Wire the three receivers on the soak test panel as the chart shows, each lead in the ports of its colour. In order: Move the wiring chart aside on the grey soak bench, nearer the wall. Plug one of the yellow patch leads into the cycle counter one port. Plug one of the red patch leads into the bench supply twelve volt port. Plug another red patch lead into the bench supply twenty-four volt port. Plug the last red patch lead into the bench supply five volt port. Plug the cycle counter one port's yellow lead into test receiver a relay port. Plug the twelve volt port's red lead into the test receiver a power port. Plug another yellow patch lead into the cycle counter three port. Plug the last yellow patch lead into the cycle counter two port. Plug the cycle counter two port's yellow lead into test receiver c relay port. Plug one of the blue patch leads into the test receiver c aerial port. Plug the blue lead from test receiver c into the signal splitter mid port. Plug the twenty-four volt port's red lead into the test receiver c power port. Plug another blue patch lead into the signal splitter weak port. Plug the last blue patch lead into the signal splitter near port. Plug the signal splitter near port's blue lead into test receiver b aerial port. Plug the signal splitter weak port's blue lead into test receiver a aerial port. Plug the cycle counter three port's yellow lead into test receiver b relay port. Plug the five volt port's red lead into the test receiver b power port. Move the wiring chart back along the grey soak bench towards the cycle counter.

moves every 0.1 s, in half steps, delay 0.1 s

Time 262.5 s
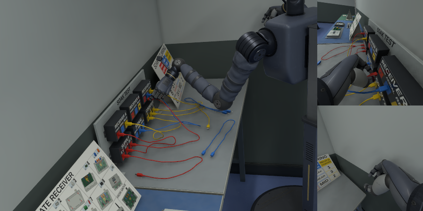C525 R636637782435575512493479598013t515527624i515566626m506544574r490540566l478539559e696678728 L462688686435574517525500597001t517465625i516443626m507455562r490457555l478458551e549689651

L492498503
L494498502t500489497
L494500502
hold
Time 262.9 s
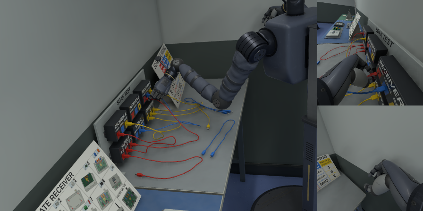C525 R636637782435575512493479598013t515527624i515566626m506544574r490540566l478539559e696678728 L460688687435574517525500597001t517465625i516443626m507455562r490457555l478458551e548688651

Lt501486495i502514494
Lt502484494i503517493
Lt502482493i503519492
Lt502480492i504521491
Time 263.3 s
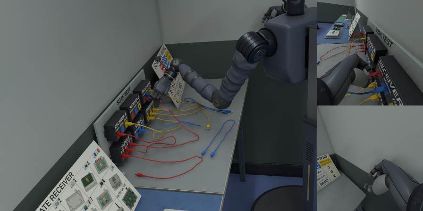C525 R636637782435575512493479598013t515527624i515566626m506544574r490540566l478539559e696678728 L460688687435574517525500597001t516465624i516443625m507455562r490457555l478458551e548688651

L497500499t503476490i505524489
L496498498500506500500
L494498499500510500500t503477491
L493498500502504499500
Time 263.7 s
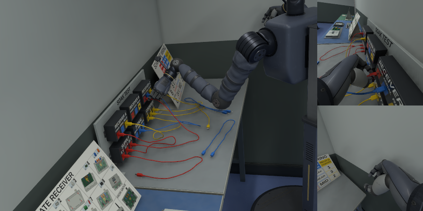C525 R636637782435575512493479598013t515527624i515566626m506544574r490540566l478539559e696678728 L460688687436574518527500596000t516464624i516443625m507455562r490457555l478458551e548688651

L489500502
L491502504503498501500
hold
hold
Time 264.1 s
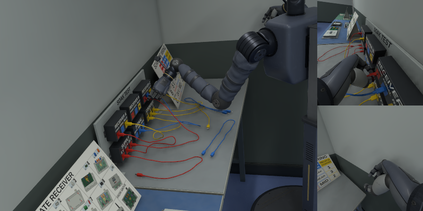C525 R636636782435575512493479597013t515527624i515566626m506544574r490540566l478539559e696678728 L459688687436575520528499596000t515464624i516443625m507455562r490457555l478458551e548688651

L494502502500500500500
Lt505474489i505527487
L492502505500498500500t505472487i506529485
L489502505502496499500t506471487i506530485
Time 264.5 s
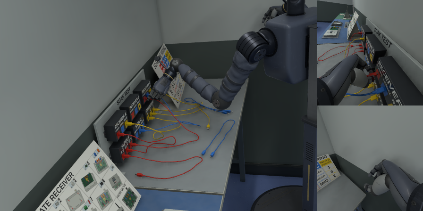C525 R636637782435575512493479597013t515527624i515566626m506544574r490540566l478539559e696678728 L459688687436574520528499596000t515464624i516443625m507455562r490457555l478458551e548688651

L486502504502500499500
L486502504i506530484
L487502506501498502500
L487502509501490502500
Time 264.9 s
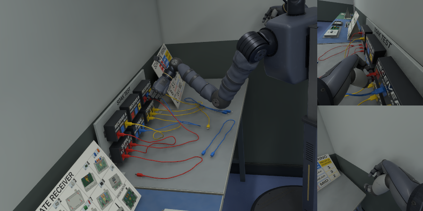C525 R636636782435575512493479597013t515527624i515566626m506544574r490540566l478539559e696678728 L459688687436575519527498596000t514463624i516443626m507455562r490457555l478458551e547687651

L488506510500488500500
L487508509
L486508504500506500500
L487504499501514502500e496508476
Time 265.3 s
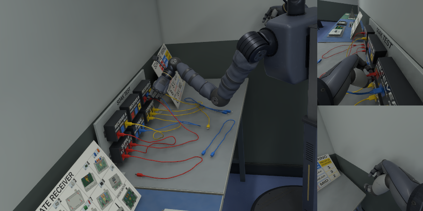C525 R636636782435575512493479597013t515527624i515566626m506544574r490540566l478539559e696678728 L459688687435575515521498598000t514463624i516443626m507455562r490457555l478458551e547686654

L491502501
L491502504500498500500
Lt507471487i506530485
hold
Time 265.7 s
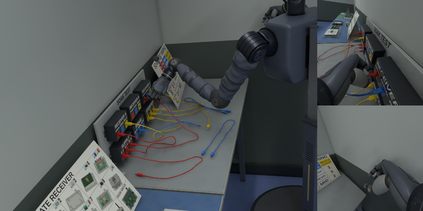C525 R636636782435575512493479597013t515527624i515566626m506544574r490540566l478539559e696678728 L458688687436574518525498597000t515464624i516443625m507455562r490457555l478458551e546686652

L491502504
hold
L492502503
L498502501
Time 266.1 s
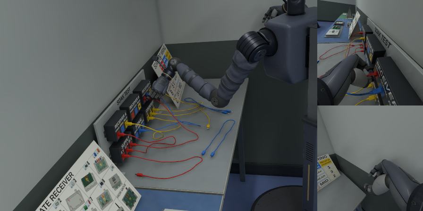C525 R636636782435575512493479597013t515527624i515566626m506544574r490540566l478539559e696678728 L458688687436575518524498597000t515463624i516443626m507455562r490457555l478458551e546686652

L505500497
hold
L500500500t505478491i504523489
Lt501492497i501508497
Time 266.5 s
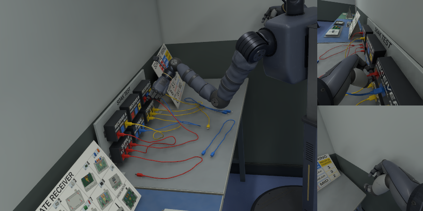C525 R636637782435575512493479598013t515527624i515566626m506544574r490540566l478539559e696678728 L458688687436574518525498597000t516464624i516444626m507455562r490457555l478458551e547687652

Lt499501500i499499500
Lt499502500i499498500
Lt500503500i500497500
Lt500504500i499496500
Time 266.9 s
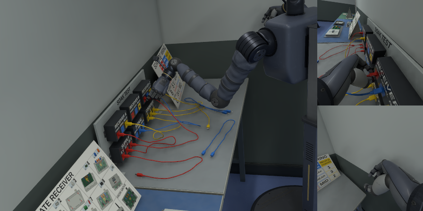C525 R636637782435575512493479598013t515527624i515566626m506544574r490540566l478539559e696678728 L458688687436574518524498597003t516466624i516441626m507455562r490457555l478458551e547687652

Lt500506500i499494499m500501505r500502504l500501503
Lt499504500m500501504
Li500498500m499501508r500502507l501502506
Lm499500505r500501504l501501503
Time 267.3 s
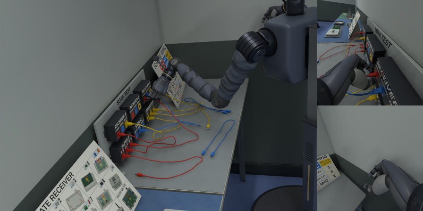C525 R636637782435575512493479598013t515527624i515566626m506544574r490540566l478539559e696678728 L458688687436574518524498597011t515471624i515436625m507456566r490458558l478459553e547687652

hold
Lm500500502r500500502l500500502
Lm500500502
Lm500500502r500500502
Lm500500502r500500502l500500502
L502496499m500500502
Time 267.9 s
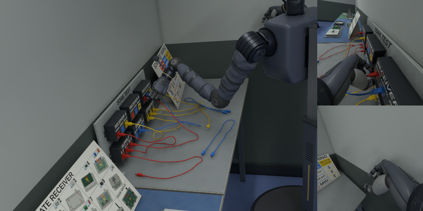C525 R636637782435575512493479598013t515527624i515566626m506544574r490540566l478539559e696678728 L458688687436574518524498597011t515472624i515435626m506457572r490459564l478461558e547687652

L509482496500504500500r500501501
L516466495500510500500
L519458492498520501500
L519458490496532501500
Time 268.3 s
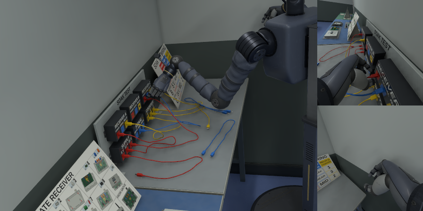C525 R636637783435575512493479598013t515527624i515566626m506544574r490540566l478539559e696678728 L460683687437574521530498596011t515472624i515435626m506457574r490460566l478461559e547687651

L522458493496538501500
L522460497497538502500e496512462
L527462504497538502500e495510463
L529466507495538503500
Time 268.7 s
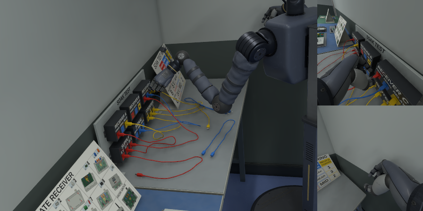C525 R636637782435575512493479598013t515527624i515566626m506544574r490540566l478539559e696678728 L466674686444575535554501584011t515472624i515435626m506457574r490460566l478461559e547690644

L529468512495538503500
L529468515497538502500
L530470516497536502500
L531472518498536504500
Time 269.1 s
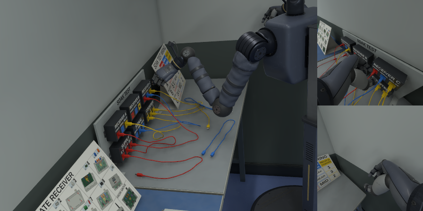C525 R636637782435575512493479598013t515527624i515566626m506544574r490540566l478539559e696678728 L472667689454575547575505566011t515472624i515435626m506457574r490460566l478461559e547691638

L531474518498538504500e490500478
L531474518498538504500e486498478
L530474521498538504500e486496483
L530476521498538504500
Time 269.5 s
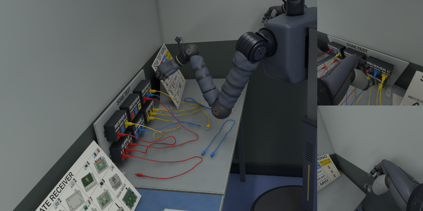C525 R636637782435575512493479598013t515527624i515566626m506544574r490540566l478539559e696678728 L479662693464575556589508546011t515472624i515435626m506457574r490460566l478461559e545691634

L530476521498538504500
L530474521499538503500
L530474521499538503500
L530474521499538506500
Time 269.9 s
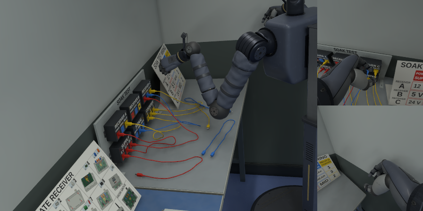C525 R636637782435575512493479598013t515527624i515566626m506544574r490540566l478539559e696678728 L487656699481575563598511516011t515472624i515435626m506457574r490460566l478461559e542690632

L530476521501538504500
L531474522501538504500
L530474523501538504500
L530474523501538504500
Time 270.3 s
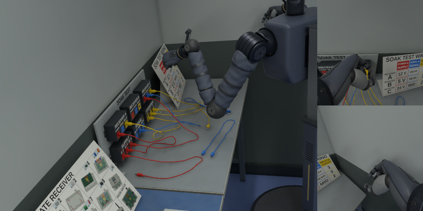C525 R636637782435575512493479598013t515527624i515566626m506544574r490540566l478539559e696678728 L493652703495575566599515491011t515472624i515435626m506457574r490460566l478461559e539689631

L529476522501538504500
L530474521501538504500
L531476522502538503500
L530474523502536503500
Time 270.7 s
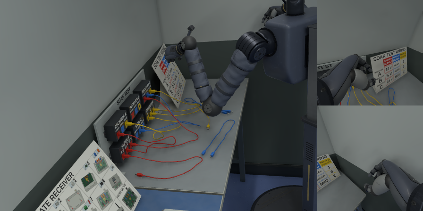C525 R636637782435575512493479598013t515527624i515566626m506544574r490540566l478539559e696678728 L501646708513575565590518461011t515472624i515435626m506457574r490460566l478461559e534686633

L533472524502534503500
L536470526502532503500
L541470530501520502500
L543470529
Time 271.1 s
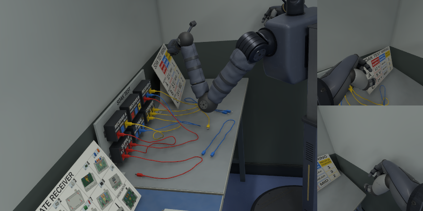C525 R636637782435575512493479598013t515527624i515566626m506544574r490540566l478539559e696678728 L509640714526575561578521441011t515472624i515435626m506457574r490460566l478461559e530682636

L529480519
hold
hold
L498500497
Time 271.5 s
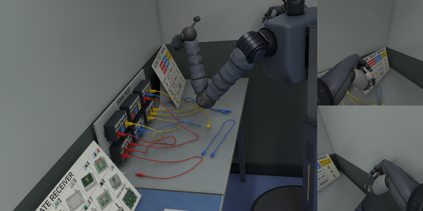C525 R636637783435575512493479598013t515527624i515566626m506544574r490540566l478539559e696678728 L514636717527575561577521440011t515472624i515435626m506457574r490460566l478461559e529679642

hold
hold
B497500504
B486500516
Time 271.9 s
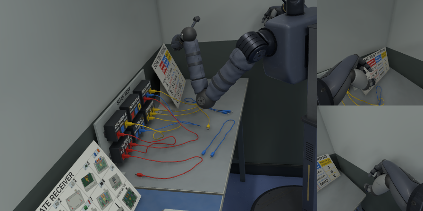C525 R636637783435575512493479598013t515527624i515566626m506544574r490540566l478539559e696678728 L514636717527575561577521440011t515472624i515435626m506457574r490460566l478461559e529679641

B471499531
R497494488 L499496487 B457499540
L504492482 B448499546
B442499555
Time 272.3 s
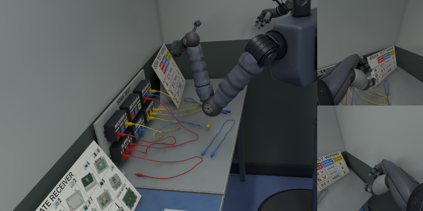C525 R623637770434575503481479596013t515527624i515566626m506544574r490540566l478539559e691678725 L511637689519575564584520450011t515472624i515435626m506457574r490460566l478461559e534679620

R504500500 L504498500 B442499558
B446499556
B455500548
B467500536
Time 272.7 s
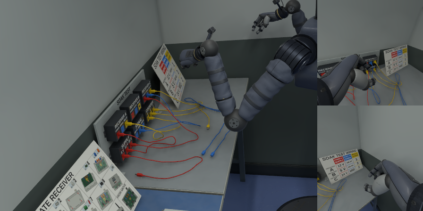C525 R614636747434575493466479592013t515527624i515566626m506544574r490540566l478539559e687678712 L516636650508575566591521464011t515472624i515435626m506457574r490460566l478461559e552679582

B482501520
R498504511 L497502511 B495501507
L495504515 B502501507
L496504509 B503501518
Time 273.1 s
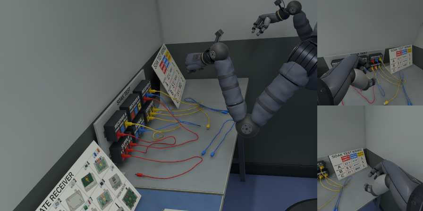C525 R612636737435575489460479589013t515527624i515566626m506544574r490540566l478539559e687678708 L520636634504575566593521471011t515472624i515435626m506457574r490460566l478461559e560679568

B503501529
L501498487 B504502537
B504502543
R496502501 B505502549
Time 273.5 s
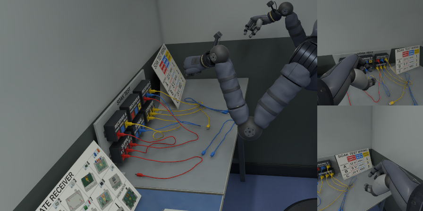C525 R599636733436575483452479585013t515527624i515566626m506544574r490540566l478539559e678678710 L516636622498575566595521479011t515472624i515435626m506457574r490460566l478461559e561679562

B506502555
L498500500 B507502561
B507502567
B508502571
